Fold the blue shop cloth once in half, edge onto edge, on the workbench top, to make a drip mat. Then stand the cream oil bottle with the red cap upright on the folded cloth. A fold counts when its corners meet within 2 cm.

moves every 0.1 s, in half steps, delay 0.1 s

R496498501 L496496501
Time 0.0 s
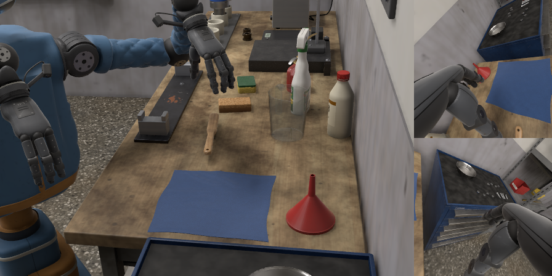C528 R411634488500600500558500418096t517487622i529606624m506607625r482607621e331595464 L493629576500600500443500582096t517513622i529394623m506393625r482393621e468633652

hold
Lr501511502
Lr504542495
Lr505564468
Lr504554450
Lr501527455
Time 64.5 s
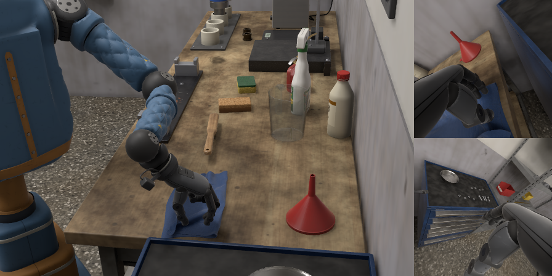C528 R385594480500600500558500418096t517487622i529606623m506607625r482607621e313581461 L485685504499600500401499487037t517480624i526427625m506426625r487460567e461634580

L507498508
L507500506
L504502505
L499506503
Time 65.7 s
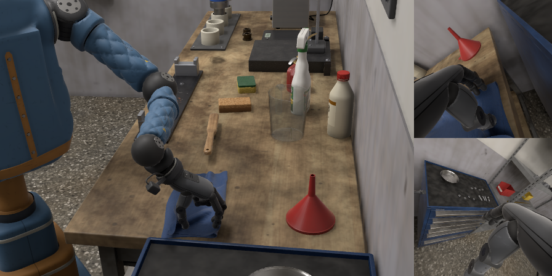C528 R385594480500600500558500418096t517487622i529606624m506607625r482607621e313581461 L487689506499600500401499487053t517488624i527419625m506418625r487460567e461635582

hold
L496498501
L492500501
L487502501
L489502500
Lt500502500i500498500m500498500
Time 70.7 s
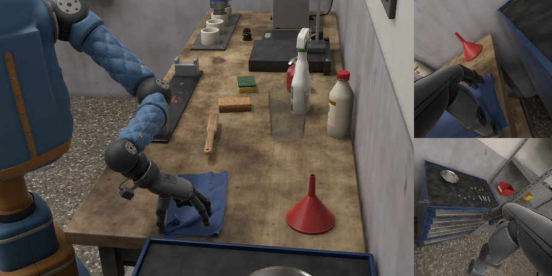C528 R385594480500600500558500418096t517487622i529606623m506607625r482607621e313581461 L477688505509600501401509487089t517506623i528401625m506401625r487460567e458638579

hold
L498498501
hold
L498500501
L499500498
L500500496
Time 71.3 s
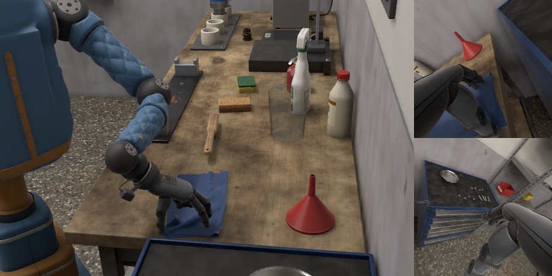C528 R385594480500600500558500418096t517487622i529606624m506607625r482607621e313581461 L477689504509600501401509487089t517506623i528401625m506401625r487460567e458639579

L502498493
L500498494
L500500494
L500502494
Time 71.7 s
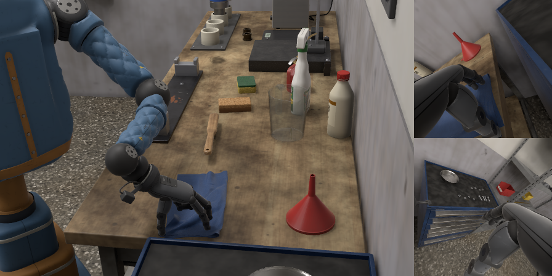C528 R385594480500600500558500418096t517487622i529606623m506607625r482607621e313581461 L478689503509600501401509487089t517506623i528401625m506401625r487460567e457638578

L500504494
L500502496
L500502500t502499501
hold
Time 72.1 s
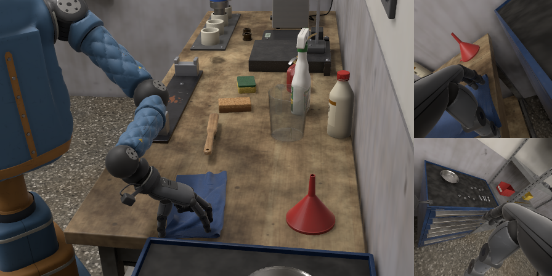C528 R385594480500600500558500418096t517487622i529606623m506607625r482607621e313581461 L478689501509600501401509487089t515506623i528401625m506401625r487460567e456638576

hold
Lt503498501
L498490501t503499500i500499500
L499476503
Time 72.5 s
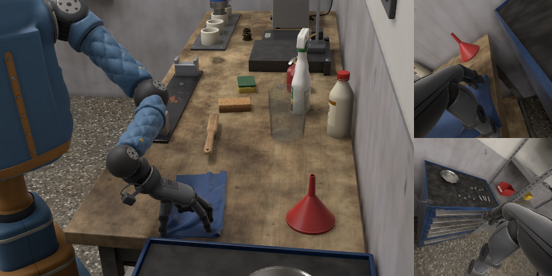C528 R385594480500600500558500418096t517487622i529606624m506607625r482607621e313581461 L478689501509600501401509487089t515506624i528401625m506401625r487460567e456638576

L502462506t502506499i500495500m500494500
L504452511t499508498i501494499m500492500
L512450521497494497500i501494499
L523452532493484494500
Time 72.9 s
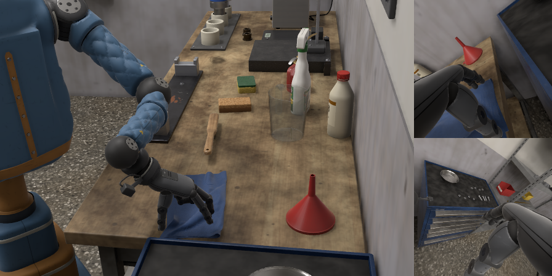C528 R385594480500600500558500418096t517487622i529606623m506607625r482607621e313581461 L479683502509600501401509487096t518509623i529396624m506396625r487460567e458636577

L534450545488478492500
L546442557486474491500e531484542
L553436565486472491500
L555432565483472489500e543456545
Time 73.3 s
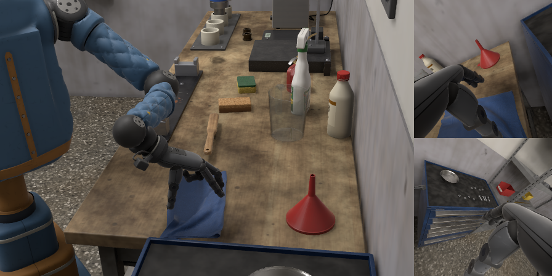C528 R385594480500600500558500418096t517487622i529606623m506607625r482607621e313581461 L486672511515599494405513472096t517513622i529395624m506393625r487460567e464634585

L550436562485472489500e552428546
L546440557487474490500e548418541
L538452548489480494500e532436533
L526464535492486497500e519456523
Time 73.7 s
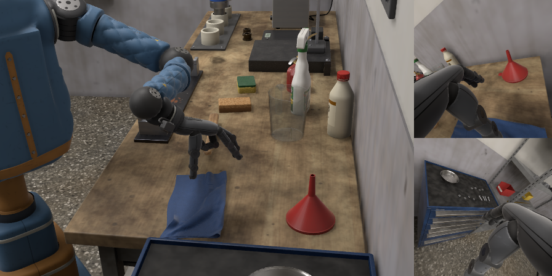C528 R385594480500600500558500418096t517487622i529606623m506607625r482607621e313581461 L498658524525596487414516451096t517513622i529395624m506393625r487460567e474621595

L514478520497492497500e509478512
L503490507e503494501
hold
L496498501500500500500
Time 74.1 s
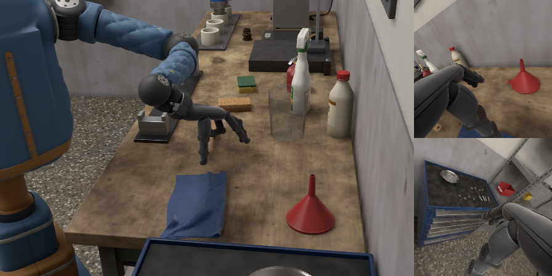C528 R386594480500600500558500418096t517487622i529606623m506607625r482607621e313581461 L502653529528595485418516445096t517513622i529395624m506393625r487460567e476615599

L498496501
hold
L496498501t500498501i500503501m500503500
L493504509501504502500t500492502i499508501m500509500
L488512520504510505500t500488502i499511501m500512500
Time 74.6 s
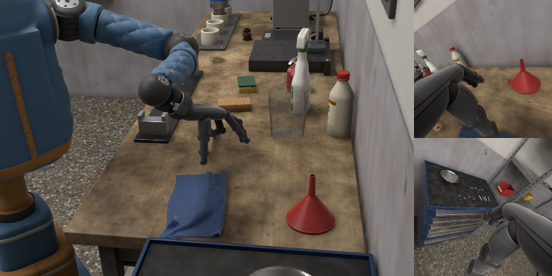C528 R386594480500600500558500418096t517487622i529606623m506607625r482607621e313581461 L502653529528595485418516445096t517512622i529396624m506393625r487460567e476615599

L484520530507516506500t500487501i499510500m500511500
L479528540507520508500m500509499
L476536548509526512500i500499499m500504500
L473540551511528513500i500501499m500503500
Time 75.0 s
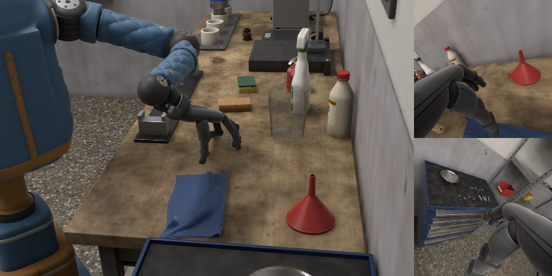C528 R385594480500600500558500418096t517487622i529606623m506607625r482607621e313581461 L499658535522597486412514455075t517499625i528409625m506407625r487460567e477615607

L471542554511528513500t499504499i500499500
L471540554511530513500t500496501i499507500m500507500r500500499
L471540552511530513500t500499500i500501500m500501500r500501500
L472540549511528513500t500493500i500503500m500503500r500500499e496482551
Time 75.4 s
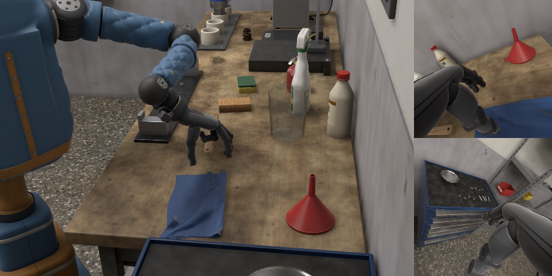C528 R386594480500600500558500418096t517487622i529606624m506607625r482607621e313581461 L493668546510599491403508476073t517499625i528409625m506410625r487460567e477614622

L475534542511528513500t500482499i500507500m500507499r500500497
L481528533511526511500t501473497i499513499m500513498r500500497
L486534529507516506500t500504499i500498500m500497500r500500501
L486540525503508503500t500515500i501492500m500491501
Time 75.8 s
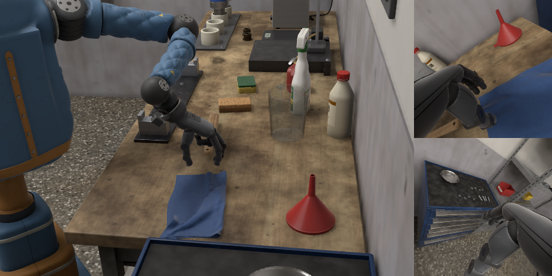C528 R386594480500600500558500418096t517487622i529606623m506607625r482607621e313581461 L488676556500600499400500497047t517482624i527418625m506419624r487460564e476611632

L489540515t499520500
L495534504m500496500
L498528501
L498522501
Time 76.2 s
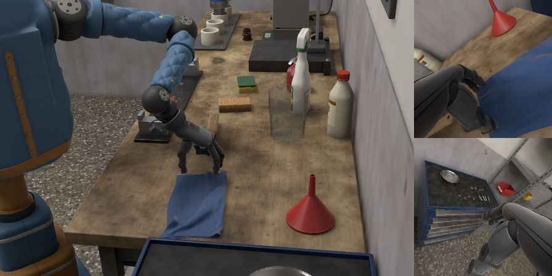C528 R386594480500600500558500418096t517487622i529606624m506607625r482607621e313581461 L486685559498600500400498501069t517496624i527411625m506410625r487460566e475613633

hold
L498500501
hold
hold
L498498501
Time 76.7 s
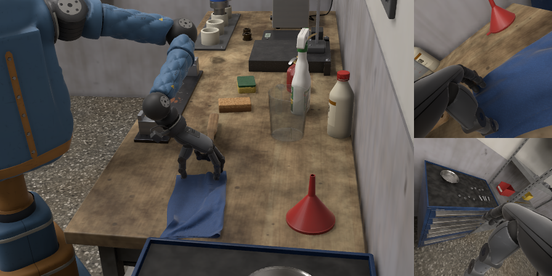C528 R386594480500600500558500418096t517487622i529606624m506607625r482607621e313581461 L486689559498600500400498501070t517497623i527410625m506410625r487460566e475614633

L498502501
L496506500
L496502500
hold
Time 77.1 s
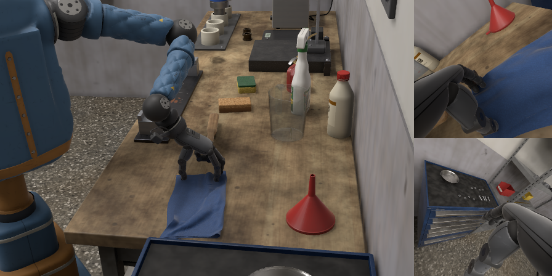C528 R386594480500600500558500418096t517487622i529606623m506607625r482607621e313581461 L486690559499600500400499501070t517497623i527410625m506410625r487460566e475615633

L498498505
L499500509
L500500511
L498500511
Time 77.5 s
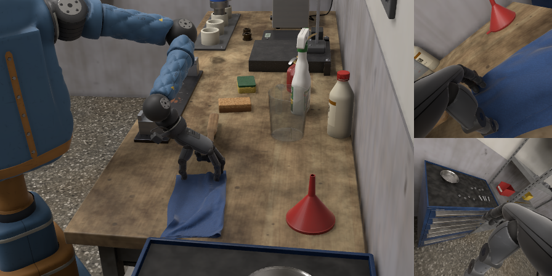C528 R386594480500600500558500418096t517487622i529606623m506607625r482607621e313581461 L486690560499600500400499501070t517497623i527410625m506410624r487460566e474614633

L499500513
L499502513
L499502513
L498502511
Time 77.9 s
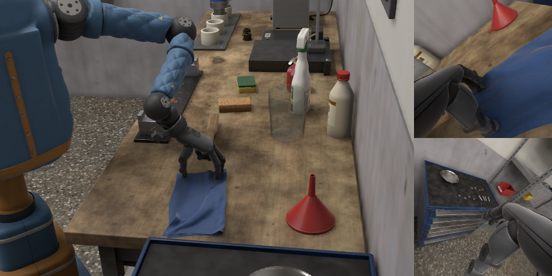C528 R385594480500600500558500418096t517487622i529606624m506607625r482607621e313581461 L487690562499600500400499501070t517497623i527410625m506410624r487460566e474613635

Lm500499501
hold
hold
L499482503t500499500i500500499
L500464504t500502501i500497500m500496501
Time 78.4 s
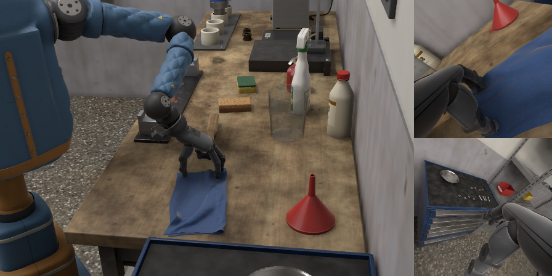C528 R385594480500600500558500418096t517487622i529606624m506607625r482607621e313581461 L487690563499600500400499501070t517497623i527410625m506410624r487460566e474613636

L504448505t500508500i501492500m500491500
L510442509498498501500t500513500i501490501m500487500
L519446516495490498500t500514498i501490499m500486499
L528452522491480493500i501492498m500491499
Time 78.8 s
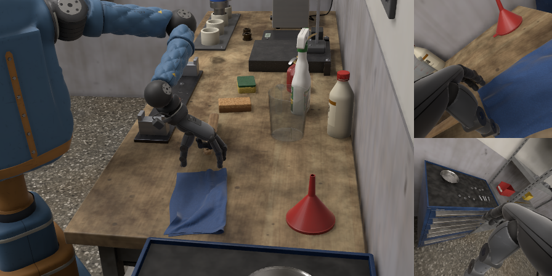C528 R386594480500600500558500418096t517487622i529606623m506607625r482607621e313581461 L488681564499600500400499500086t516504624i528402625m506402625r487460566e474608639

L540446532490472491500
L552434540487470490500
L558428544487468488500
L558430546487468488500
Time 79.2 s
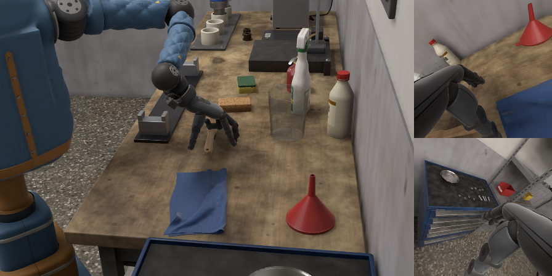C528 R386594480500600500558500418096t517487622i529606623m506607625r482607621e313581461 L497669571506600492402504482096t516513622i529399625m506393624r487460566e472601646

L561432547487468490500
L564434548486468491500
L566438549485468489500
L569442551487468488500
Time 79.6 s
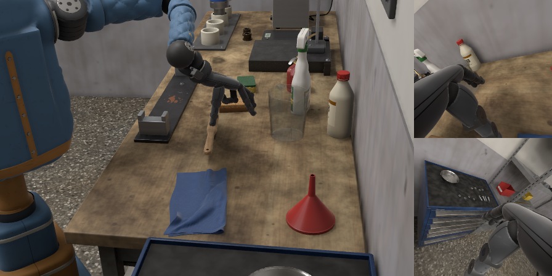C528 R386594480500600500558500418096t517487622i529606624m506607625r482607621e313581461 L512654581516597484410508457096t516513622i529399625m506393624r487460566e469593654

L573444551487468488500
L573450551487470490500
L576454552487470490500
L577458554487470488500
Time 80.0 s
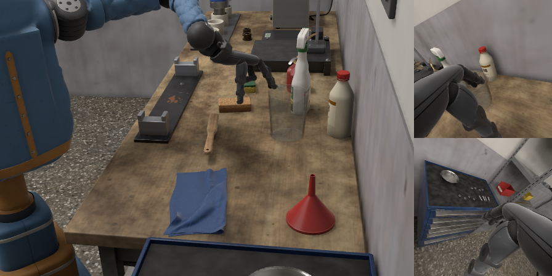C528 R386594480500600500558500418096t517487622i529606623m506607625r482607621e313581461 L529643592528594480423509436096t516513622i529399625m506393624r487460566e466589658

L578462553489470487500
L580466553489470489500
L580470553487472490500
L581470555487472490500
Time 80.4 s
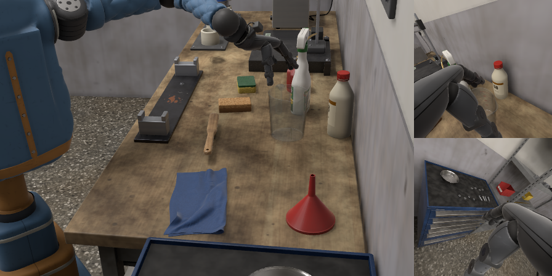C528 R386594480500600500558500418096t517487622i529606624m506607625r482607621e313581461 L547635603540589479441508420096t516513622i529399625m506393624r487460566e467589657

L581470555489472489500
L580470553489472489500
L574470548489474489500
L563474542492476490500
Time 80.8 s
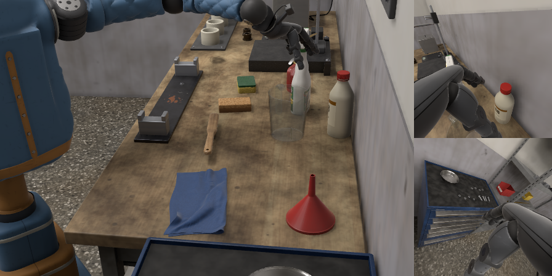C528 R386594480500600500558500418096t517487622i529606623m506607625r482607621e313581461 L566629615550584481459503409096t516513622i529399625m506393624r487460566e470593651

L546480531493482494500
L529486521496488495500e514502469
L513490510e506498483
L501492504
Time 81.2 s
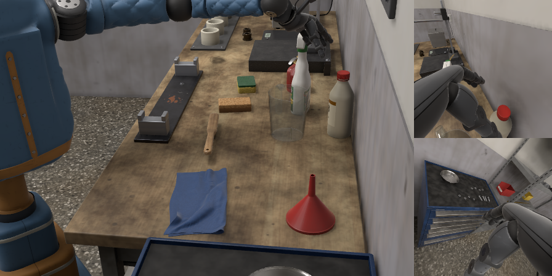C528 R386594480500600500558500418096t517487622i529606623m506607625r482607621e313581461 L578625623556581483473499404096t516513622i529399625m506393624r487460566e474595643

hold
hold
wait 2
L496494500
hold
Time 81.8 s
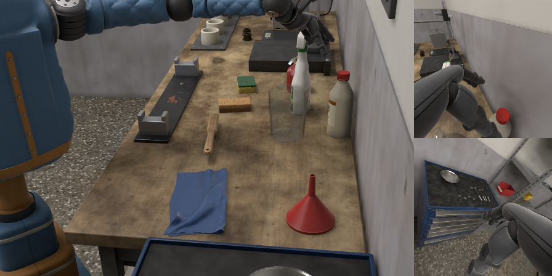C528 R386594480500600500558500418096t517487622i529606623m506607625r482607621e313581461 L579625623557581484473500404096t516513622i529399625m506393624r487460566e474595642

L496494500
hold
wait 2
R496506500e506512500 L496506500e502516495
R497522499e507528497 L496522500e503536492
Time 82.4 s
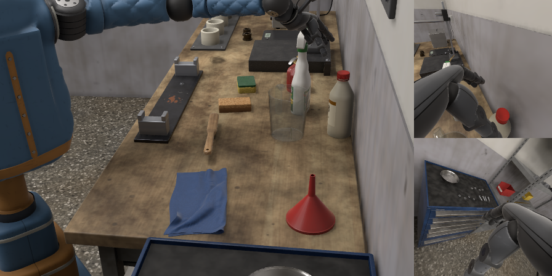C528 R386594480500600500558500418096t517487622i529606623m506607625r482607621e313581461 L579625623557581484473500404096t516513622i529399625m506393624r487460566e474595642

R497540499e507540495 L498538501e502552493
R498548501500500500500e502542495 L498548501e502554495
R496548501e502542495 L496546500e503554497
R496542501e504540494 L496540500e503552497
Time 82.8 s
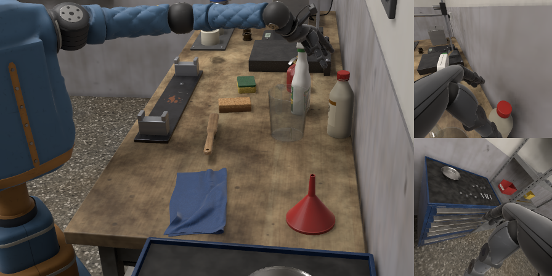C528 R386604480500600500558500418096t517487622i529606623m506607625r482607621e313589460 L579635623557581484473500404096t516513622i529399625m506393624r487460566e475605642

R496540500e504540494 L496536501e503552497
R496540500e504538494 L496538501e503554497
R496538501e504538494 L496538501e503554497
R495530504e509532495 L494528502e503552497
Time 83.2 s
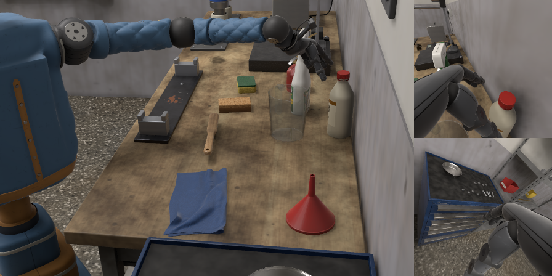C528 R386614480500600500558500418096t517487622i529606623m506607625r482607621e314598458 L579644623557581484473500404096t516513622i529399625m506393624r487460566e475616642

R495514504 L494510502e500540496
Le502520493
hold
hold
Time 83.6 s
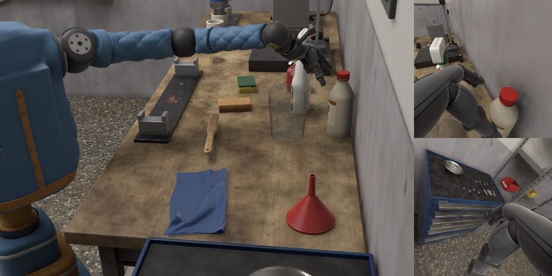C528 R386616480500600500558500418096t517487622i529606623m506607625r482607621e315602457 L579647623557581484473500404096t516513622i529399625m506393624r487460566e475623642

R497500499
hold
L502506499499500498500
L511520496
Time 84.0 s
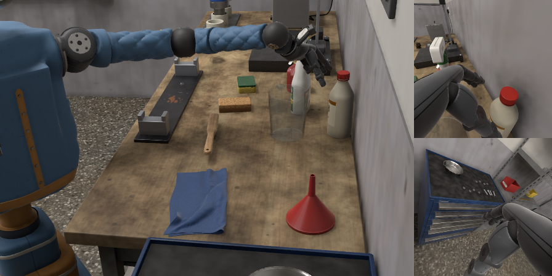C528 R386617480500600500558500418096t517487622i529606623m506607625r482607621e315602458 L579647623557581484473500404096t516513622i529399625m506393624r487460566e475623642

R496498501 L522538490
L533554485499500498500
L533554485
L527546487t501499500i500498499m500501500
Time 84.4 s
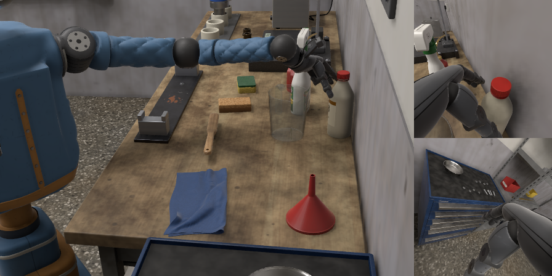C528 R386617480500600500558500418096t517487622i529606623m506607625r482607621e315602458 L585657621558580483473499404096t516513622i529399625m506393624r487460566e477629635

L520534490i500499499
L515528494t500490503i500502501m500508501r500500499
L509518496t500496501i500498499m500505500r500500501
Lt500497501
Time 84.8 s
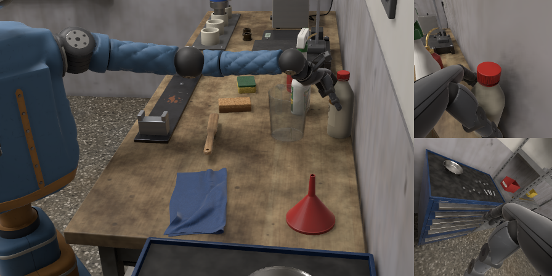C528 R386617480500600500558500418096t517487622i529606623m506607625r482607621e315602458 L590665618558580483473499404093t517509623i528401626m506397625r487460566e479633624

Lr500500501
Lt500500501i500499500m500501500
Lt500494500i500505500m500505500
hold
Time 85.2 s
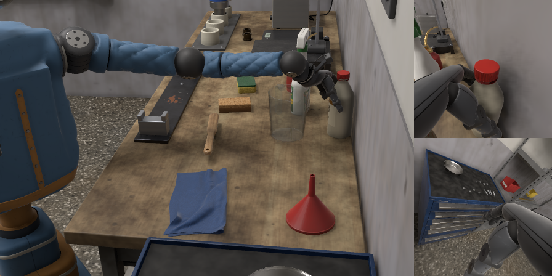C528 R386617480500600500558500418096t517487622i529606623m506607625r482607621e315602458 L591666618558580483473500404093t517508623i529398625m506399624r487460567e480633623

Lt500497500m500505500
Lt500504500i500503500m500505500
Li500504500m500505500
Li500505500m500505500
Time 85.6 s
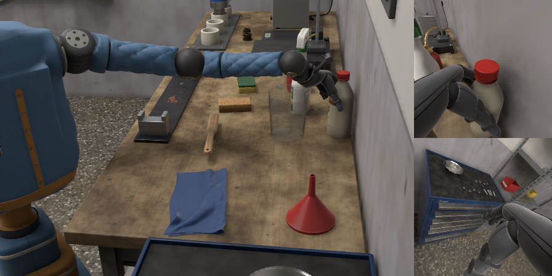C528 R386617480500600500558500418096t517487622i529606623m506607625r482607621e315602458 L591666618558580483473500404084t517506624i528405625m506406624r487460567e480633623

Lm500505500
Li500504500m500505500
Li500505500m500505500
Lm500505500
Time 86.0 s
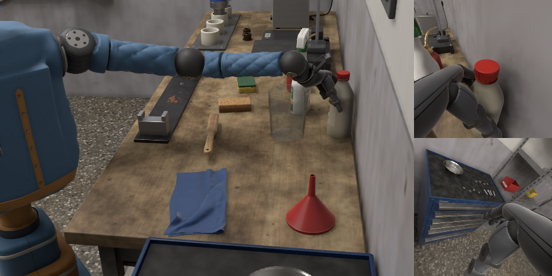C528 R386617480500600500558500418096t517487622i529606623m506607625r482607621e315602458 L591666618558580483473500404082t517509623i527410625m506411624r487460567e480633623

Li500504500m500499500
Li500505500m500499500
hold
Lt500494502i500501500m500503500r500500499
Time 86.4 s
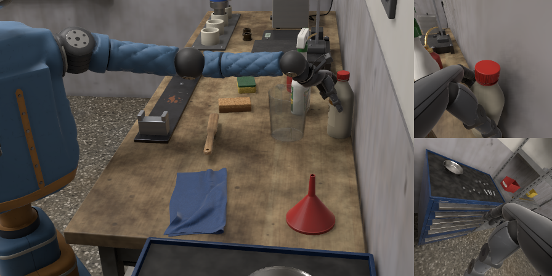C528 R386617480500600500558500418096t517487622i529606623m506607625r482607621e315602457 L591666618558580484473500404080t517509623i527414625m506412624r487460567e480633623

Lt500485503i500505500m500508499r500500497
Lt500475504i499509500m500512499
Lt501474502i499512499m500512498r500500497
Li499511499m500511498r500500497
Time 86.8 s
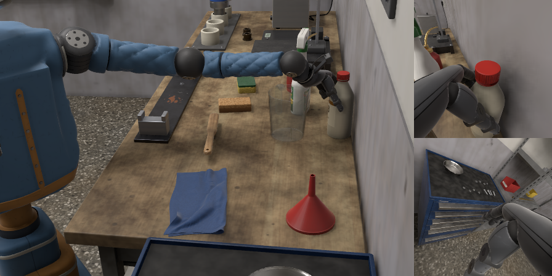C528 R386617480500600500558500418096t517487622i529606623m506607625r482607621e315602457 L591666618558580483473500404066t516499626i527416625m506416624r487460565e480633623

Lt501479500i499514499m500514498r500500497
Lt501481500r500500497
Lr500500497
Lm500511498
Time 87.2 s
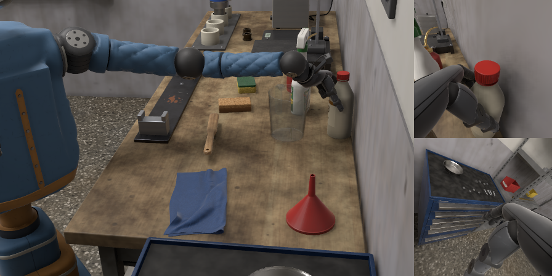C528 R386617480500600500558500418096t517487622i529606623m506607625r482607621e315602458 L591666618558580483473500404063t516497625i527418625m506418624r487460561e480633622

Lt501479500i499511499r500499497
hold
hold
Lr500499499
